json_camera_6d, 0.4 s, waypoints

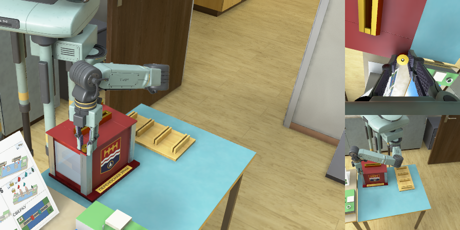R -269 94 1307, -11 83 54, 94 26 -22, 27. Base. Camera 1795, 11 -83 -54
{"arm": {"position": [-0.269, 0.094, 1.307], "rotation": [0.320, -0.487, 0.813, 0.941, 0.261, -0.215], "gripper": 0.027}, "base": [0.000, 0.000, 0.000]}

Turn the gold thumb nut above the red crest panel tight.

{"arm": {"position": [-0.269, 0.095, 1.308], "rotation": [0.500, -0.426, 0.754, 0.859, 0.352, -0.371], "gripper": 0.021}, "base": [0.000, 0.000, 0.000]}
